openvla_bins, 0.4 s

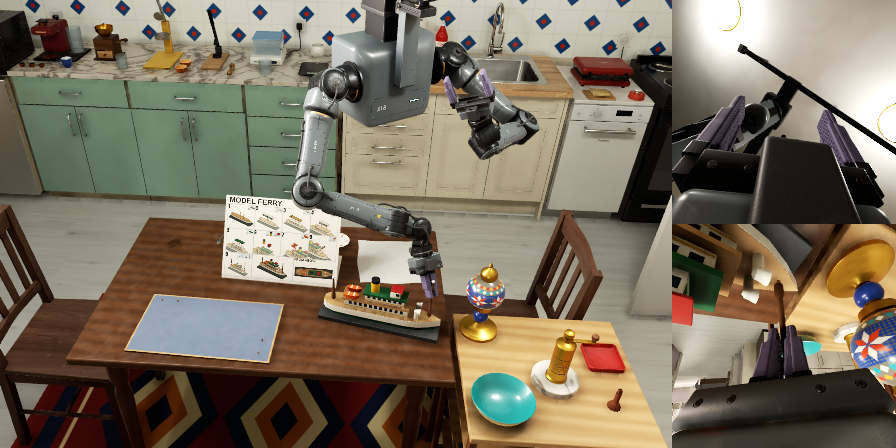R 300 217 1851, 23 97 7, 90 -23 38, 9. L 360 -405 1647, -43 -66 -61, 85 -7 -53, 94. Base. Camera 1379, 1 -83 -56

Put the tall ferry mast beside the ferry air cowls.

128 135 132 128 128 128 0 128 128 128 128 128 128 255 128 128 128
